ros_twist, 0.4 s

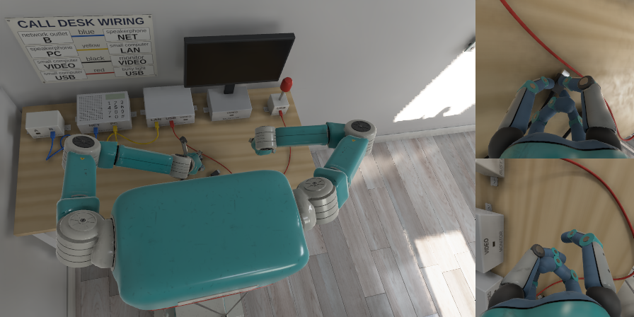R 371 -287 95, 31 -22 -92, -75 54 -38, 0, tips 0 13 106, 22 0 123, 0 -16 78, -22 0 123. L 378 -38 17, 42 -36 -84, 58 -60 55, 0, tips 0 17 123, 10 0 124, 0 17 79, -19 0 126. Base. Camera -165 91 1196, 40 -22 -89, -21 -97 15

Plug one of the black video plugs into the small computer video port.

right_twist: {linear: {x: 0.000, y: 0.000, z: 0.000}, angular: {x: 0.00, y: 0.00, z: 0.00}}
right_gripper: {position: 0.000}
right_thumb: {thumb_x: 0.000, thumb_y: 0.000, thumb_z: 0.000}
right_index: {index_x: 0.000, index_y: 0.000, index_z: 0.000}
right_middle: {middle_x: 0.000, middle_y: 0.000, middle_z: 0.000}
right_ring: {ring_x: 0.000, ring_y: 0.000, ring_z: 0.000}
left_twist: {linear: {x: -0.009, y: 0.009, z: 0.000}, angular: {x: 0.00, y: 0.00, z: 0.00}}
left_gripper: {position: 0.000}
left_thumb: {thumb_x: 0.000, thumb_y: 0.000, thumb_z: 0.000}
left_index: {index_x: 0.000, index_y: 0.000, index_z: 0.000}
left_middle: {middle_x: 0.000, middle_y: 0.000, middle_z: 0.000}
left_ring: {ring_x: 0.000, ring_y: 0.000, ring_z: 0.000}
cmd_vel: {linear: {x: 0.000, y: 0.000}, angular: {z: 0.000}}
